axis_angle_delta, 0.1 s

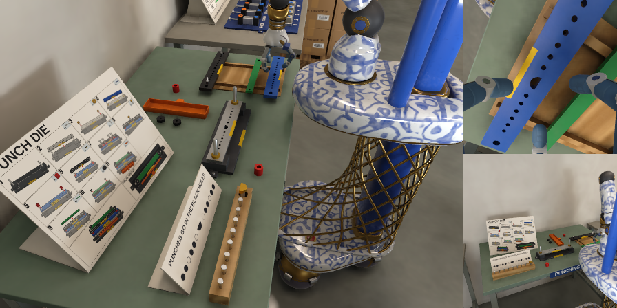R 315 -185 887, 0 0 -100, 100 0 0, 68, tips 0 -39 139, 38 22 143, -38 22 143. Base. Camera 227 1063 1530, 15 -73 -66, -98 -20 0

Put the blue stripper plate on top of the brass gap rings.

gripper: 7.9; thumb: 0.0 -0.6 0.4; index: 0.6 0.4 0.3; middle: -0.6 0.4 0.3
